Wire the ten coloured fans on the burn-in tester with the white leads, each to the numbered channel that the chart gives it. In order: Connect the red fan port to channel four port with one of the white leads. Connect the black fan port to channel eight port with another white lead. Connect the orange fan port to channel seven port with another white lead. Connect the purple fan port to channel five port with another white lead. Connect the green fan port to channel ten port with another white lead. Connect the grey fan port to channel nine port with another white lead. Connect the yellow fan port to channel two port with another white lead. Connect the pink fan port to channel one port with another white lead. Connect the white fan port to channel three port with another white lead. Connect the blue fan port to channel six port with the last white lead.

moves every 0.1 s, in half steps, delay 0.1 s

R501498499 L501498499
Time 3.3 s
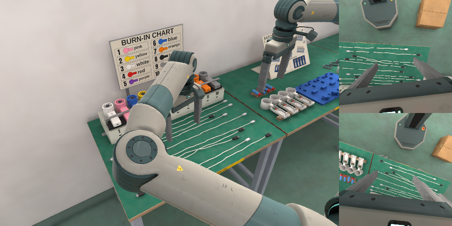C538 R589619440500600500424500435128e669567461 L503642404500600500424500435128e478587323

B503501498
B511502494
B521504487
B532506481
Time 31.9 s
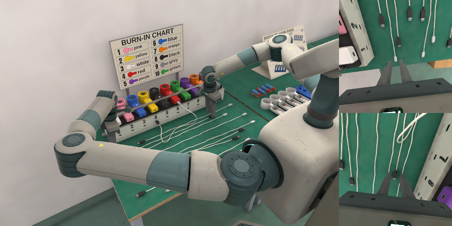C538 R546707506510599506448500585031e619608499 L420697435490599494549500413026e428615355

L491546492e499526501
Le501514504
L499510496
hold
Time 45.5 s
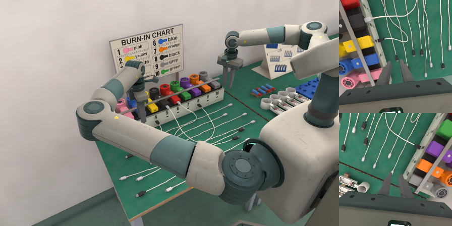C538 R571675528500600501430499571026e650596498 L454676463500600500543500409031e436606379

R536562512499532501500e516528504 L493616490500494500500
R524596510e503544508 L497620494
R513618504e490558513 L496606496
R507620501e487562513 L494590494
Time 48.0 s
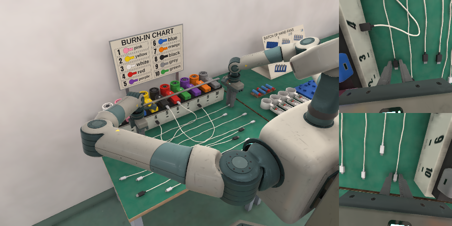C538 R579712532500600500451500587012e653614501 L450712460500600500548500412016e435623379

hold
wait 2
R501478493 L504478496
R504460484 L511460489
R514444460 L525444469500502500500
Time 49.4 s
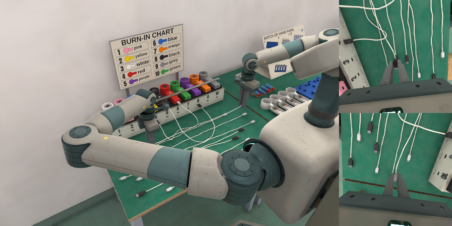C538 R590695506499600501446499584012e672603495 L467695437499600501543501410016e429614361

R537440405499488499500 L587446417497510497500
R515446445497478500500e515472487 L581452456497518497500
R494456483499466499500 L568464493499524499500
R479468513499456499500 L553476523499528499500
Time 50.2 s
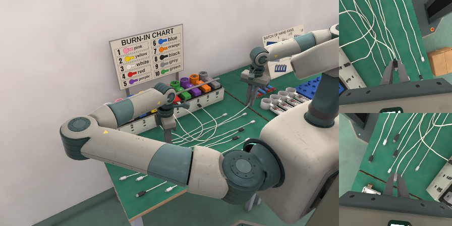C538 R593682494500600499423500563012e677597492 L487683429500600500524500403016e431607365

R479488527501464501500 L549486596500550500500e542488603
R479490527501464501500 L549486598503552500500
R479490527500464500500 L549484598503552500500
R478490526500466500500 L548484597503552500500
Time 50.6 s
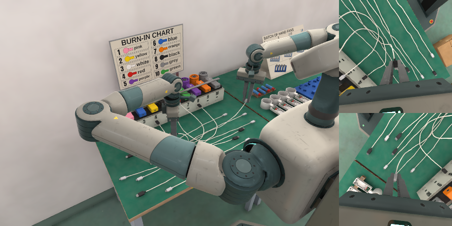C538 R590680498499600500411500546012e673597493 L494681443500600499497499400016e437605381

R478488526500466500500 L548486597501550499500
R478488526501466501500 L548486597501550499500
R479488527501464501500e473496507 L548486597503550500500
R479490527501464501500 L548484597503552500500
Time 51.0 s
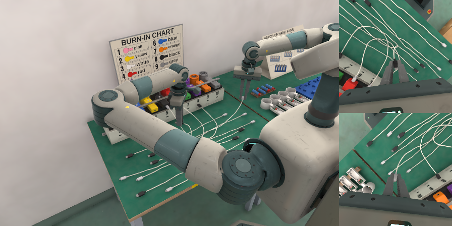C538 R586679503500600499404500529012e670597494 L501679459501600499470499405016e445605395

R479490527501464499500 L548484597501552501500
R479490524501466499500 L548486597501552501500
R478490526501466499500 L548486597501552501500
R478488526500466500500 L548486597503552500500
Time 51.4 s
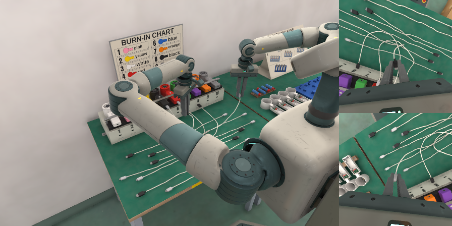C538 R583678507500600499400500509012e666597495 L509677475500600499444499417016e456606408

R478488526500464500500 L547486596503550500500
R478488529501462501500 L541488581503544500500
R474488530501458501500 L533490566503536500500
R469486534501454501500 L525494549503526500500
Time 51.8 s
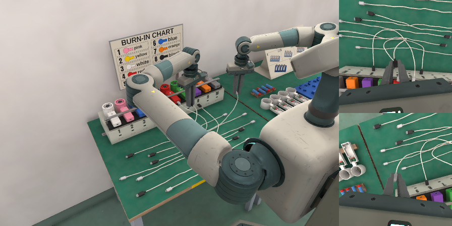C538 R579676513500600499401500487012e661597496 L517675491500600499422500437016e470607422

R467484537501450499500e455500509 L517498539503522500500
R467484540501450499500e452502509 L515506534500518500500
R467484540501452499500e451500508 L515518534500518500500
R469486537500466500500e456502508 L512552534e540530528
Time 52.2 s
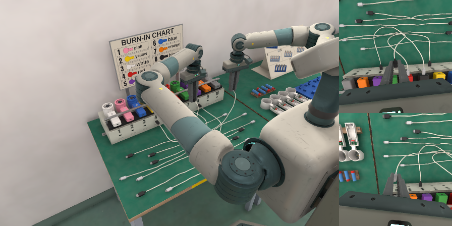C538 R574674518500600499406500465012e657597497 L519675498500600500416500446016e475607425

R472488534501480501500 L509586534
R481490523 L502610527
L496618518
R493496504 L493606516
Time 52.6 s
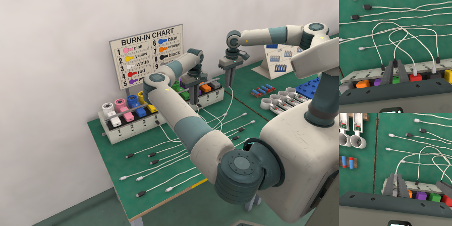C538 R570673524500600499413499451012e651597498 L521686503500600499413500451016e480613429

R496496501 L490586516
R497496503 L488554519
R496498504 L486528520
R497498503 L489508517
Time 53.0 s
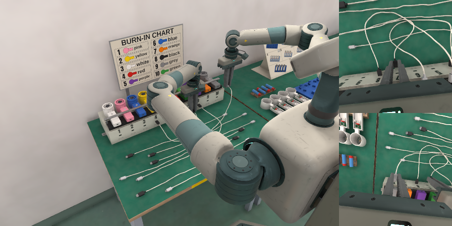C538 R569673525500600500413500451012e650597498 L520701506500600499413500451016e482622431

L492500511
hold
hold
L499498499
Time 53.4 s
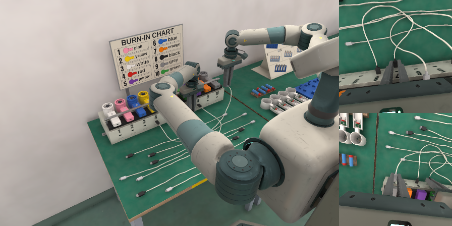C538 R569673526500600500413500451012e650597498 L518702509500600499413500451016e484623431

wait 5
R499496496 L499496496
hold
hold
hold
L497498500
L494498503
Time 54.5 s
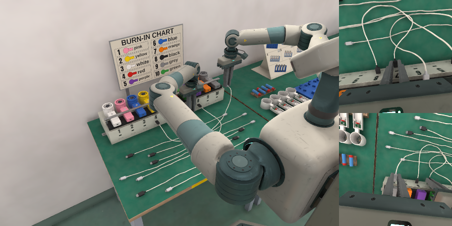C538 R569672525500600500413500451012e650597498 L518702509500600499413500451016e484623431

L493498504
L492498509
L492498511
L490498516
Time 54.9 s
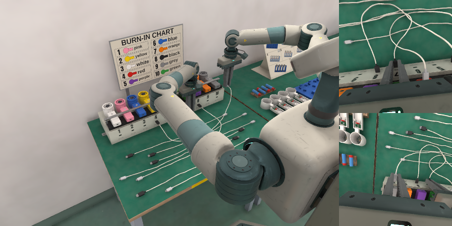C538 R569672526500600500413500451012e650597498 L517702510500600499413500451016e485624432

L488498519
L486498520
hold
L489500514506500503500
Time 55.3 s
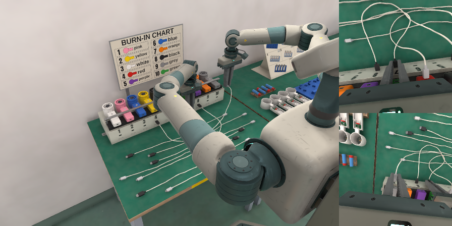C538 R569672525500600500413500451012e650597498 L516702512501600498413500451016e488624433

L492498509
hold
hold
L497498500
L500498494
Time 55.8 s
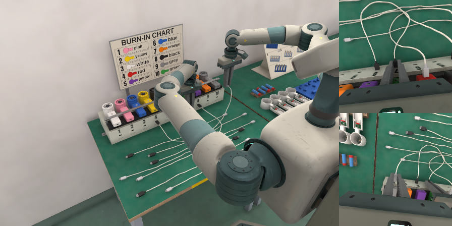C538 R569672525500600500413500451012e650597498 L516702512501600498413500451016e488624433

L500498492
hold
hold
hold
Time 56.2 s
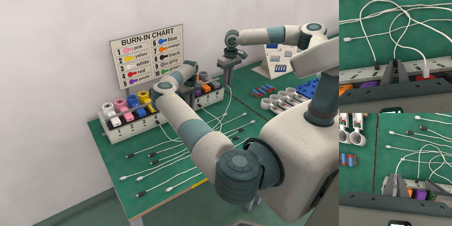C538 R569673526500600500413500451012e650597499 L516702512500600500413500451016e486624432

R499496496
hold
L501498493499500499513
L500498494
L499496499
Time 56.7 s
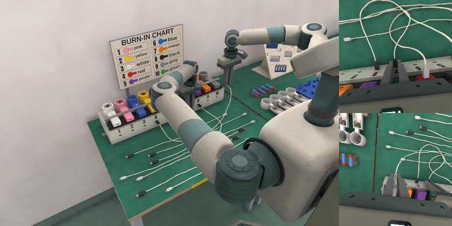C538 R569673526500600500413500451012e650597498 L516702512500600500413500451024e486624432

L499488499
L500478497
L503456491
L507436484
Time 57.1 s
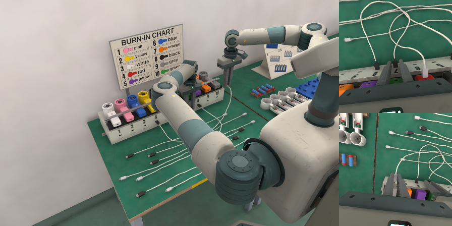C538 R569672526500600500413500451012e650597498 L516701512501600500413500451029e486623432

L512412476
R497498494 L514394469
R483498492 L506382456500498500500
R462500485 L495384445501494501500
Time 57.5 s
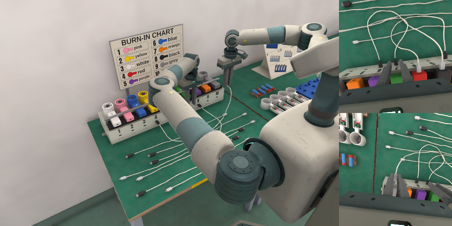C538 R569673525500600500413500451012e649597498 L518687509500600500413500451029e482613430

R437504478 L467412431503482503500
R418510473 L438444423504466504500
R416528477 L415476418504456504500
R421546487 L406494414504450504500
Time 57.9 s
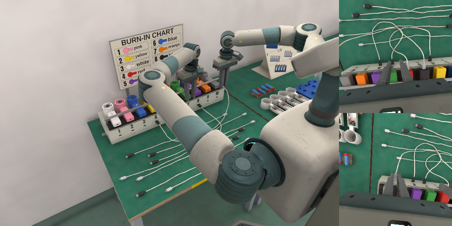C538 R559674523500600499413500451012e639598499 L513674499498600502419500442029e470606421

R442556502e432532504 L403502414506448506500e408486419
R461554515 L403506414506448506500
R476536522 L403506414504448507500
R483518523 L403506414504448507500
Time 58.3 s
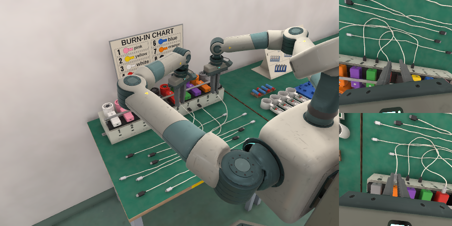C538 R550681523500600499413500451012e632601500 L499674488495600505435500424029e459604411

R489506517 L401506415503448508500
R493500510 L401506415503448508500
R497498506 L401506415503450508500
L403506416502450510500
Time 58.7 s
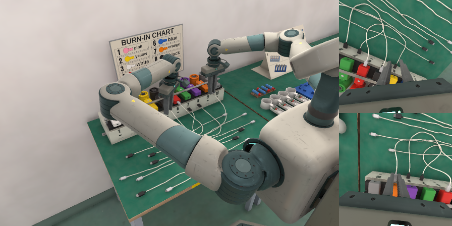C538 R548684526500600499413500451012e629603500 L484676474489599505459500409029e448603398

L404506415502450510500
L403504416502448510500e459496424
L403504416500448511500
L403506416500448511500
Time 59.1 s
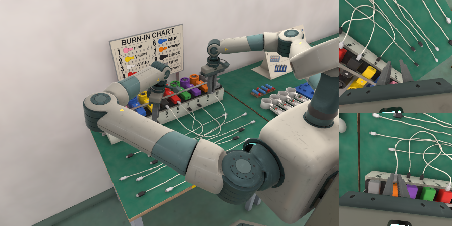C538 R548684526500600500413500451012e629604500 L469677461483599503485500401029e440603385

L404512415499448510500
L404518418499448510500
L411538425497448511500
L421558435496450510500
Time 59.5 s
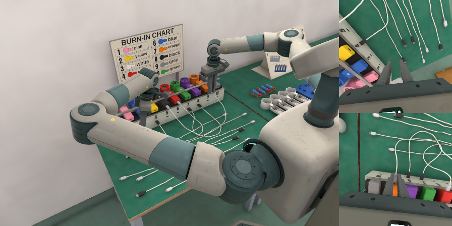C538 R548684526500600500413500451012e629604500 L453679449478598497514501401029e434604372

L437582450496450510500
L454594464496454510500e496544504
L466592475497464509500e500540514
L471580481
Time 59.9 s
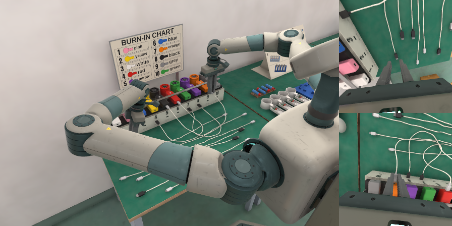C538 R548684526500600500413500451012e629604500 L442690440475596489540500408029e432610368

L476560485500490503500
L481540488
L489522492
hold
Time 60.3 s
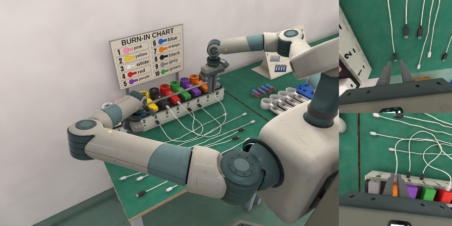C538 R548684526500600500413500451012e629604500 L438701437474596486549500413029e431614368

hold
hold
L501498499
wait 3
R503498500 L503498500
L504498501
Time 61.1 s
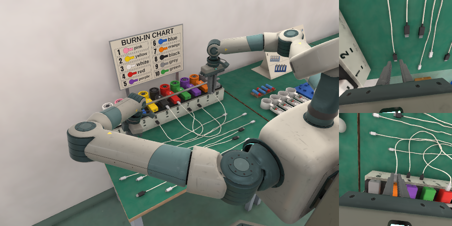C538 R548684526500600500413500451012e629604500 L437703437474596486549500413029e431615367

hold
R504498499
hold
hold
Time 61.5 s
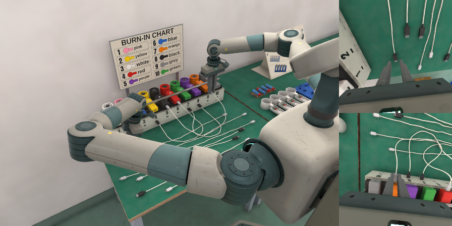C538 R548684526500600500413500451012e629604500 L437703437474596486549500413029e431615368

hold
R500498503
R500498506
R497500509
R496500510
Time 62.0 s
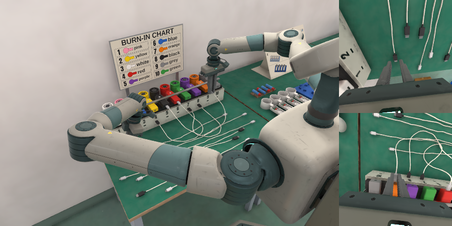C538 R548684527500600500413500451012e628604500 L437703437474596486549500413029e431615368

R494498511
R493498513
R493498516
R490498519
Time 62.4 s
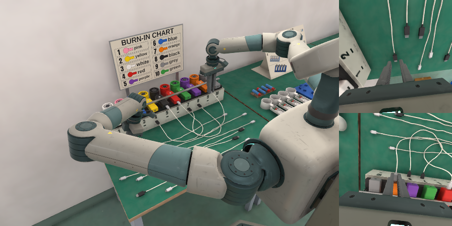C538 R547684528500600499413500451012e627604500 L437702437474596486549500413029e431615368

hold
R493500516
hold
hold
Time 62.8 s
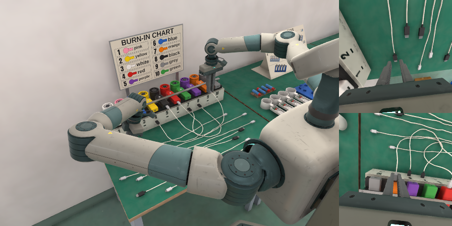C538 R547684529501600498413500451012e625605500 L437702437474596486549500413029e431615368

hold
R500500503
R504500496
R506500494
R506498494501500501500
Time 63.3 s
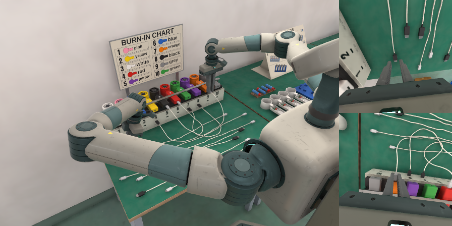C538 R547684529501600499413500451012e625605500 L437703437474596486549500413029e431615368

hold
hold
hold
R503498497499500499513
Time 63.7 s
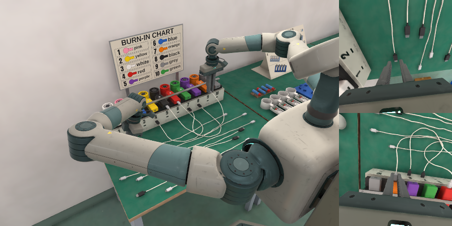C538 R547684529500600500413500451012e627604500 L437703437474596486549500413029e431615368

R501498499
R501490499
R503480497500500500500
R507460490
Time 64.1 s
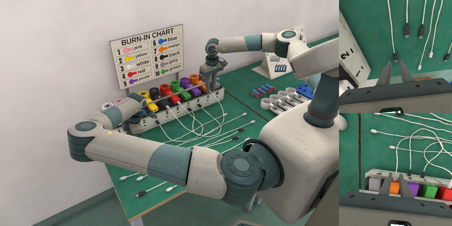C538 R547683529500600499413500451025e626604500 L437703437474596486549500413029e431615368

R512446481501502501500
R521448464501508501500
R526460453503516503500e537468497
R528480449504528501500
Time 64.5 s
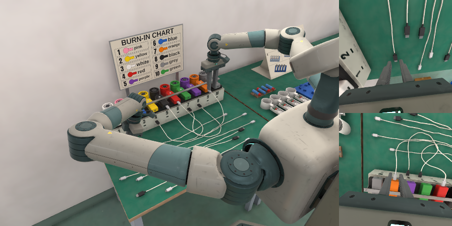C538 R548676526500600500412500453025e629601499 L437703437474596486549500413029e431615368

R526492453506540503500
R523502456507546501500
R522506460509550503500
R522508460509550503500
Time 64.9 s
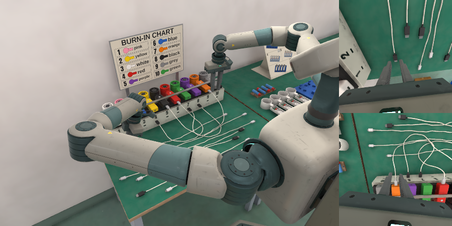C538 R552675519499600504404500472025e635596499 L437703437474596486549500413029e431615368

R521510462509550503500
R521512462509550503500
R521514462508550500500e501484496
R521518464508550500500
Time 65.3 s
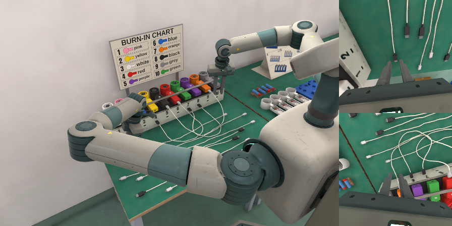C538 R556677512500600510400500502025e639594498 L437703437474596486549500413029e431615368

R521522467510550498500
R519526471510550498500
R519530474508550497500
R518534481508550497500
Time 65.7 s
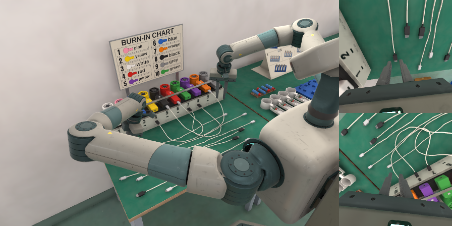C538 R558681508503599514403499526025e639592498 L437703437474596486549500413029e431615368

R518536484507550496500
R515540490508550494500
R514540494508550494500
R513540498508550494500
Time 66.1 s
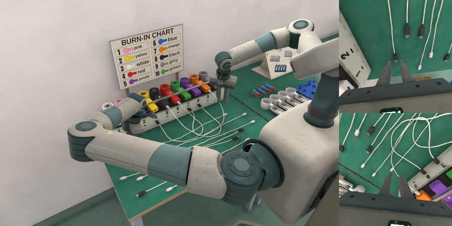C538 R561687506510598517414500551025e636593498 L437703437474596486549500413029e431615368

R511540503508550494500e462516502
R511540503508550494500
R511542503507550493500
R511540503507548493500
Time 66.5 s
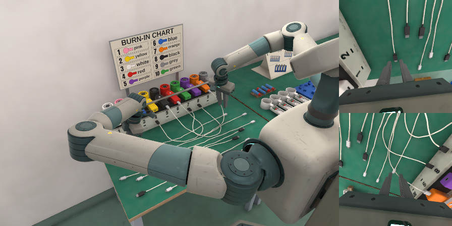C538 R562694507519597517434500575025e628596498 L437703437474596486549500413029e431615368

R511540503506544494500
R516546507504532496500
R520550508
R523546511501508499500
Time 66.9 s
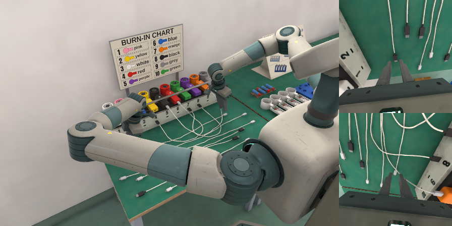C538 R564701508525596515450500587025e625601499 L437703437474596486549500413029e431615368

R521536510
R516520507
hold
hold
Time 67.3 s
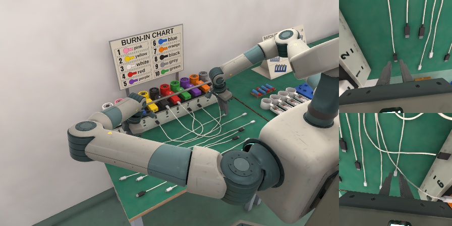C538 R567706509526595515451500587025e626604500 L437703437474596486549500413029e431615368

hold
hold
R501500499 L501500499497500506500
L503502500494500511500
R501502499501500499500 L503504500490500519500
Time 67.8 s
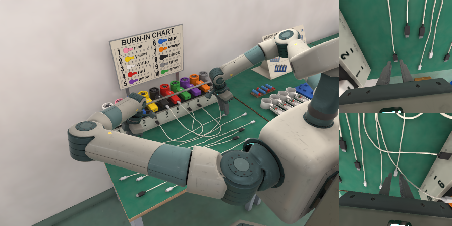C538 R567706509526595515451500587025e626604500 L437703437472595485549500413029e432615369

R501502499501500496500 L503508500486500526500
R501504499503500494500 L504510499483500531500
R501504499503500494500 L504512499479500536500
R501504499504500493500 L503512500479502538500
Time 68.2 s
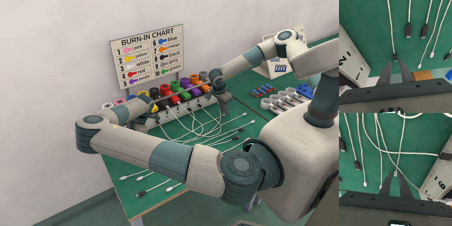C538 R567707509528595515451500587025e625604499 L437704437461589478549500413029e434615375

R501504499504502493500 L503512500479502538500
R501508499506502491500 L503512500482502533500
R501510499506502491500 L504514499486500526500
R501516499 L503516500492500517500
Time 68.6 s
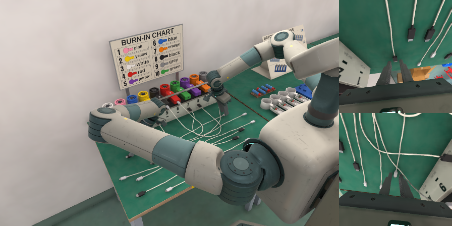C538 R567708509532593517452500588025e621605499 L437707437444577469548500412029e440618388

R501518499 L501520499
R503516497 L501516499
hold
hold
